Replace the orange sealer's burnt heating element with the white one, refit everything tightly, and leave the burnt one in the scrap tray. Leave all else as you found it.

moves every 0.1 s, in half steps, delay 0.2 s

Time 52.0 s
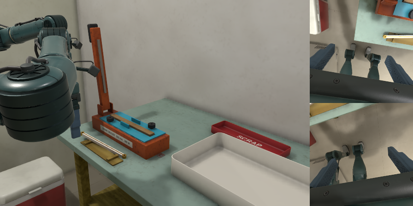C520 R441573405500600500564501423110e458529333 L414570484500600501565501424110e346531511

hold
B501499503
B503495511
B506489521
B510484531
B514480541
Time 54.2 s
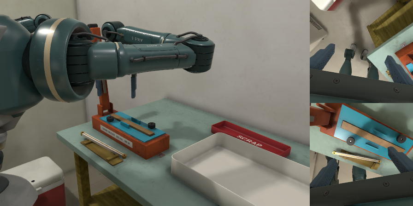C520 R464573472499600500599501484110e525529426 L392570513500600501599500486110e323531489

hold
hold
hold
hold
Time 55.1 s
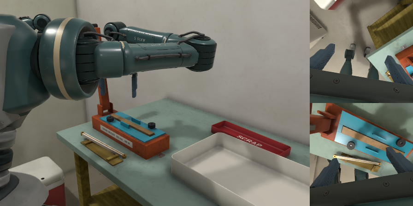C520 R466574474499600500598501481103e528530430 L391570513500600501599500488110e323531487

R540516484500534500460
R538518484500534500500
R538518484498534500500
R538516484498534500500
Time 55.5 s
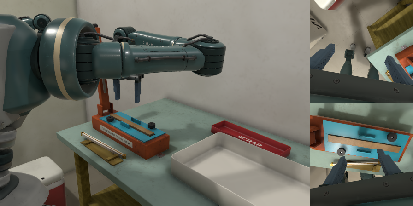C520 R475578470499600500590501456062e531531420 L391570513500600501599500488110e323531487

R538516484500534498500
R538516484500534498500
R538516484500534500500
R540518484500534500500
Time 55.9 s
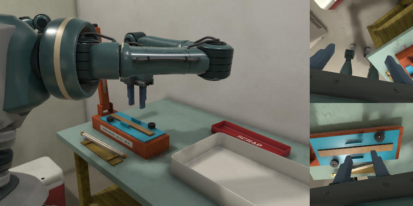C520 R484582466500600500575500434040e533531410 L391570513500600501599500488110e323531487

R538516484500534500500
R530514488500528500500
R524510489500522500500
R513506493500512500500
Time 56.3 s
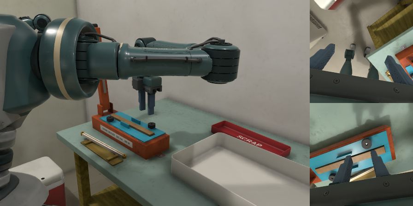C520 R492586463499600500555500416040e534530401 L391570513500600501599500488110e323531487

hold
hold
hold
R500500500500544498500
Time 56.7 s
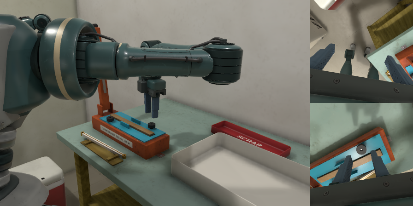C520 R495587461499600500546500411040e534529397 L391570513500600501599500488110e323531487

R500500500500588498500
R500500500500602500500
R500500500500604500500
R500500500500602500500
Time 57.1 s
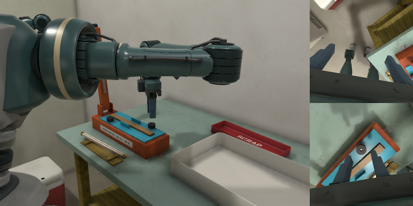C520 R495587461500600499506499400040e534530397 L391570513500600501599501488110e323531487

R500500500500602500500
R500500500500604500500
R500500500500604500500
R500500500500602498500
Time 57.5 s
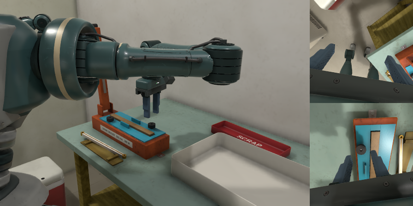C520 R495587461499600500433499426040e534530397 L391570513500600501599500488110e323531487

R500500500500604498500
R500500500500604500500
R500500500500602500500
R500500500500602500500
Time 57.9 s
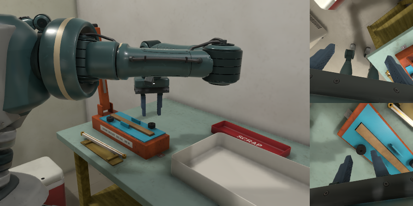C520 R495587461500600499400500495040e534530397 L391570513500600501599500488110e323531487

R500500500500604500500
R500500500500604500500
R500500500500604498500
R500500500500602498500
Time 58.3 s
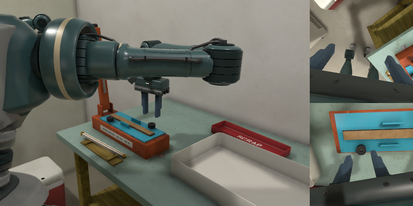C520 R495587461499600500426499567040e534530397 L391570513500600501599500488110e323531487

R500500500500602500500
R500500500500602500500
R500500500500604500500
R500500500500604500500
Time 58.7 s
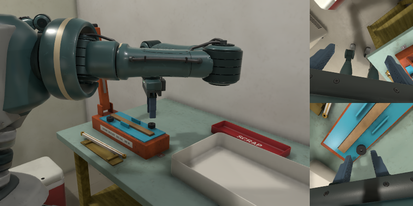C520 R495587461499600500494500600040e534530397 L391570513500600501599500488110e323531487

R500500500500596500500
R500500500500560500500
R500500500500522500500
hold
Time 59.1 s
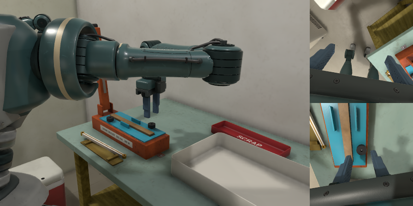C520 R495587461499600500561500579040e534530397 L391570513500600501599500488110e323531487

hold
R502518500
R502534500
R502536500
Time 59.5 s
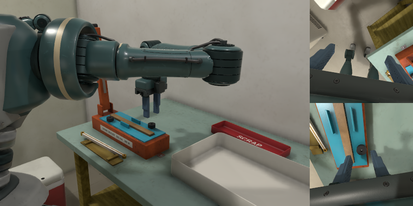C520 R495588462499600500565500576040e534530397 L391570513500600501599500488110e323531487

R502532502
R500528500
R500522500
R500514500
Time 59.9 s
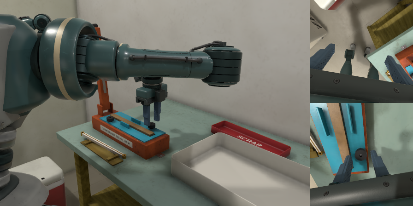C520 R496595462500600500565500576040e534531397 L391570513500600501599500488110e323531487

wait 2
R500498500500500500470
hold
R500500500
hold
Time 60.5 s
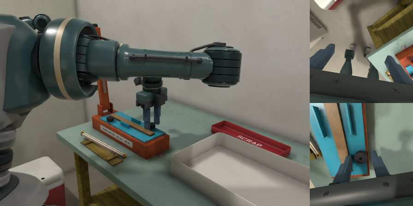C520 R496598461500600500565500576040e534532398 L391570513500600501599500488110e323531487

hold
hold
hold
hold
hold
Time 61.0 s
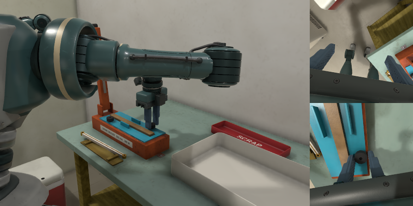C520 R496598461500600500565500576029e534532397 L391570513500600501599500488110e323531487

hold
R500500502500458500500
R500500502500414500500
R500500502500400500500
R500500502500398500500
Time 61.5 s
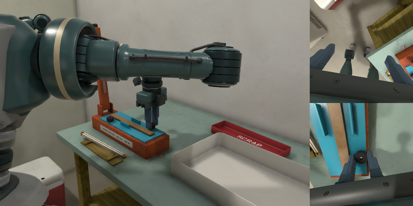C520 R496598461500600500555500584025e534532398 L391570513500600501599500488110e323531487

R500500500500398500500
R500500500500398500500
R500500500500398500500
R500500500500398502500
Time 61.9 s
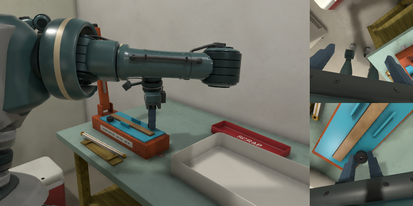C520 R496598462500600500481500598025e534532398 L391570513500600501599500488110e323531487

R500500500500398502500
R502500500500398500500
R502500500500400500500
R502500498500398500500
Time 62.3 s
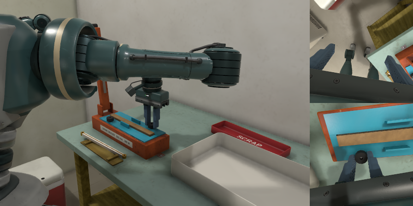C520 R496598462500600500417500556025e534532398 L391570513500600501599500488110e323531487

R502500498500400500500
R502500498500398500500
R502500500500400502500
R504500499500398502500
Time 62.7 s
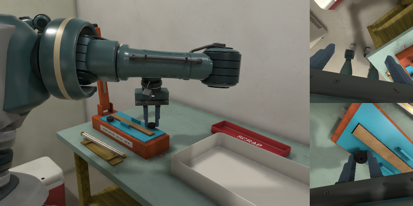C520 R495598462500600500401500483025e534532398 L391570513500600501599500488110e323531487

R504500499500398500500
R504500499500400500500
R504500499500398500500
R504500499500398500500
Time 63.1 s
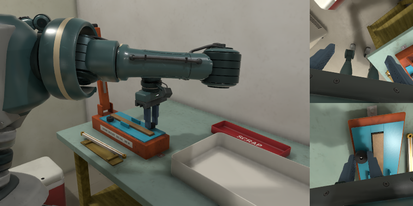C520 R495598462500600500434500425025e534532398 L391570513500600501599500488110e323531487

R504500499500400500500
R504500501500400500500
R504500501500398500500
R504500501500398500500
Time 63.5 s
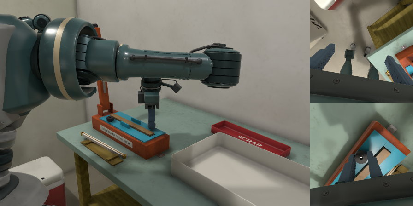C520 R495598461500600500514500401025e534532398 L391570513500600501599500488110e323531487

R504500501500398500500
R504502501500400500500
R504502501500398500500
R502502502500398500500
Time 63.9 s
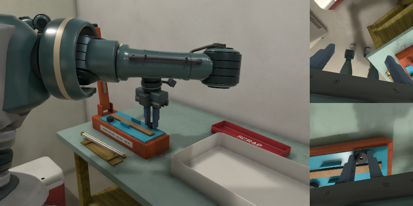C520 R495598461499600500579501439025e534532397 L391570513500600501599500488110e323531487

R502502502500398500500
R502502502500406500500
R502502502500442500500
hold
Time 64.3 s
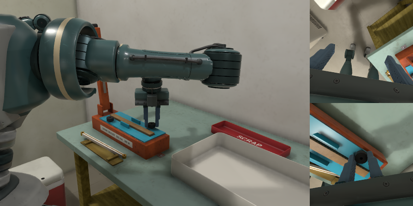C520 R496598461499600500599501512025e534532397 L391570513500600501599500488110e323531487

R502502502500498500500
hold
R502502502500500500510
R502502502500500500508
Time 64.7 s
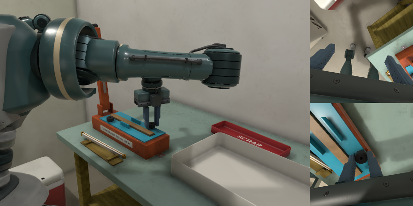C520 R496598461500600500593500537025e534532397 L391570513500600501599500488110e323531487

hold
R498500500
R498500500500508500500
R500500500500544500500
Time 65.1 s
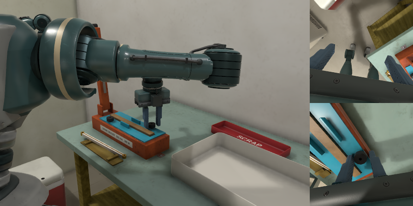C520 R496598461500600500593500538033e534532397 L391570513500600501599501488110e323531487

R500500500500582500500
R500500500500598500500
R500500500500602500500
R500500500500602500500
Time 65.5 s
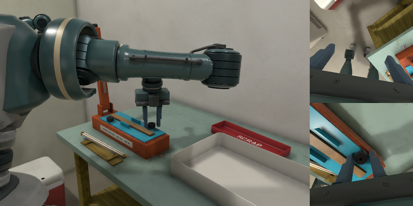C520 R496598462500600500600500506033e534533397 L391570513500600501599501488110e323531487

R500500500500602500500
R500500500500602500500
R500500500500602500500
R500500500500602500500
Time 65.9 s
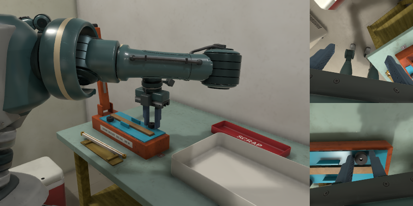C520 R496598462500600500576500434033e534533397 L391570513500600501599500488110e323531487

R500500500500604500500
R500500500500604500500
R500500500500602500500
R500500500500600500500
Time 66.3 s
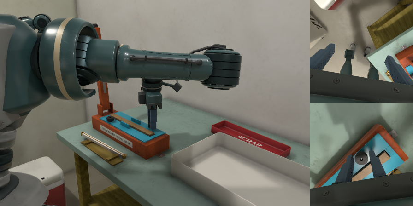C520 R496598462500600500508500400033e534533397 L391570513500600501599500488110e323531487

R500500500500602500500
R500500500500602500500
R500500500500602500500
R500500500500602500500
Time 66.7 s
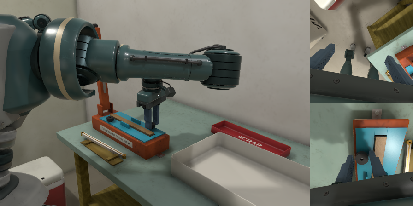C520 R496598462500600500435500424033e534533397 L391570513500600501599500488110e323531487

R500500500500602500500
R500500500500604500500
R500500500500604500500
R500500500500602500500
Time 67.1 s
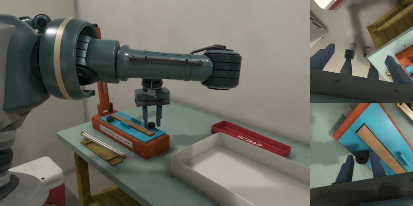C520 R496598462499600500401499490033e534533397 L391570513500600501599500488110e323531487

R500500500498602500500
R500500500498602500500
R500500500500604500500
R500500500500600498500
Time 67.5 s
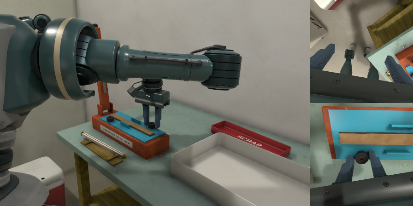C520 R496598461499600500422500563033e534533397 L391570513500600501599500488110e323531487

R500500500500602498500
R500500500500602500500
R500500500500602500500
R500500500500602500500
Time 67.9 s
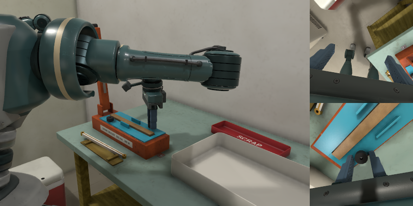C520 R496598462500600500489500599033e534534397 L391570513500600501599500488110e323531487

R500500500500596500500
R500500500500560500500
hold
hold
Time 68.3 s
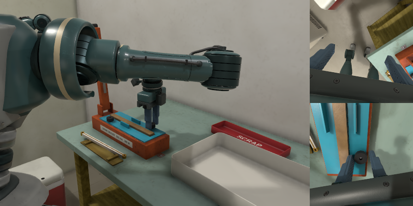C520 R496598462499600500561500580033e534533397 L391570513500600501599500488110e323531487

R500500500500500500477
hold
hold
hold
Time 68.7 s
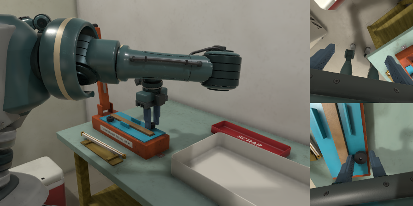C520 R496598462499600500567500574030e534534397 L391570513500600501599500488110e323531487

R500500502500492500500
R500500502500456500500
R502500502500418500500
R502500502500400500500e502492502
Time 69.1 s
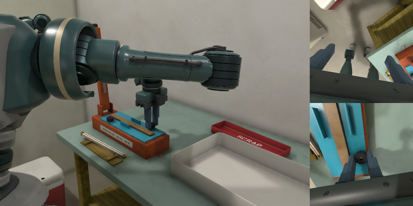C520 R496598461499600500566501575025e534534397 L391570513500600501599500488110e323531487

R500500500500400500500
R500500500500400500500
R500500500500396500500
R500500500500398502500
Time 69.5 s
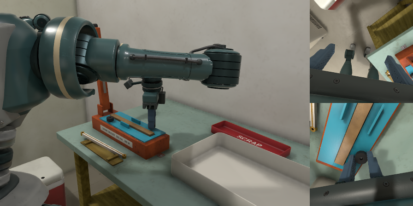C520 R496598461500600500503500600025e534533398 L391570513500600501599500488110e323530487

R502500500500398502500
R502500500500400500500
R502500500500396500500
R502500500500398502500
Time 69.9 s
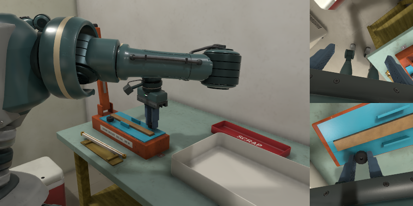C520 R496598462500600500440500580025e534533398 L391570513500600501599500488110e323530487

R502500500500396502500
R502500500500396500500
R502500500500398502500
R502500500500398502500
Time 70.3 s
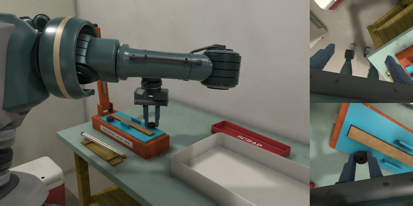C520 R496598462500600500400500504025e534533398 L391570513500600501599500488110e323530487

R504500499500398500500
R504500499500398500500
R504500499500400500500
R504500499500400500500
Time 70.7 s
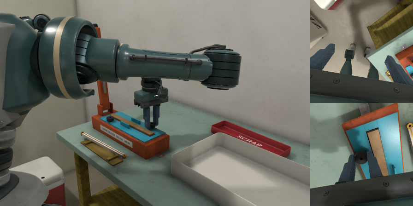C520 R495598462500600500426500432025e534533398 L391570513500600501599500488110e323530487

R504500499500400500500
R504500499500398500500
R504500501498398500500
R504500501500398500500
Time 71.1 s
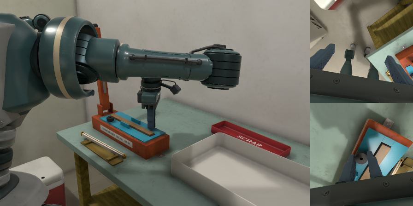C520 R495598461500600501494501400025e534533397 L391570513500600501599500488110e323530487

R504500501500398500500
R504500501500396500500
R504500501500398500500
R502500502500400500500
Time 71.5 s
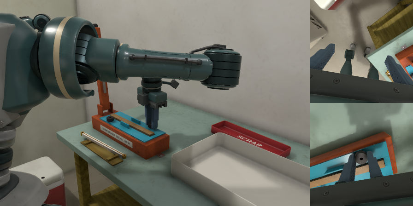C520 R495598461499600500566501424025e534533397 L391570513500600501599500488110e323530487

R502500502500400500500
R502500502500398500500
R502502502502404500500
R502502502500440500500
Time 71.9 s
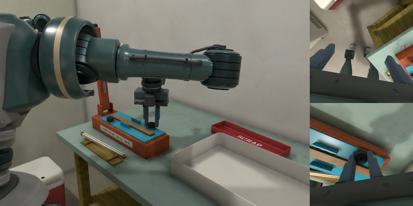C520 R495598461499600500600501492025e534533397 L391570513500600501599500488110e323530487

hold
R502502502500498500500
hold
R502502502500500500510
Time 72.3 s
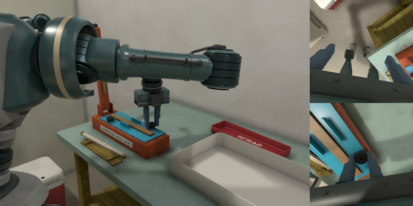C520 R496598461499600500593501537025e534533397 L391570513500600501599500488110e323530487

R502502502500502500508
hold
hold
R498498500500506500500
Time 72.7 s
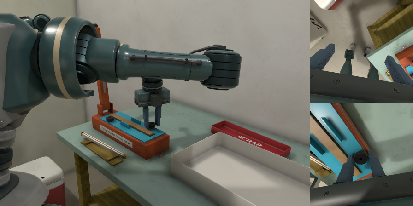C520 R496598462499600500593501537033e534533397 L391570513500600501599500488110e323530487

R498500500500542500500
R500500500500582500500
R500500500500600500500
R500500500500602500500
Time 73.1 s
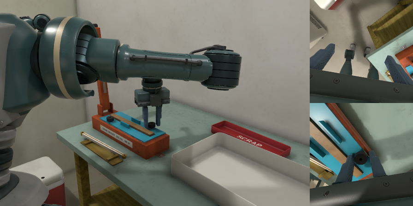C520 R496598462499600500597501524033e534533398 L391570513500600501599500488110e323530487

R500500500500602500500
R500500500500602500500
R500500500500604500500
R500500500500602500500
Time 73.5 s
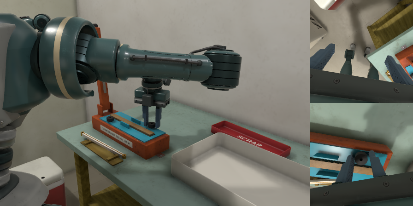C520 R496598462499600500587501451033e534533397 L391570513500600501599500488110e323530487

R500500500500602500500
R500500500500602500500
R500500500500602500500
R500500500500604500500
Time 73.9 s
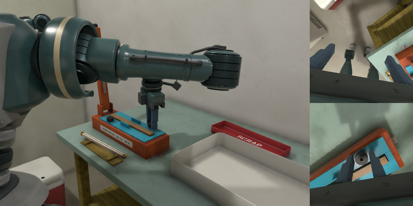C520 R496598462499600500527500404033e534533397 L391570513500600501599500488110e323530487

R500500500500602500500
R500500500500602500500
R500500500500600500500
R500500500500602500500
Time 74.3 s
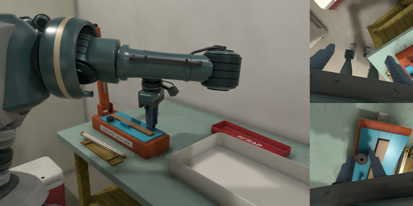C520 R496598462499600500451500413033e534533397 L391570513500600501599500488110e323530487

R500500500498604500500
R500500500498600500500
R500500500500602500500
R500500500500602500500
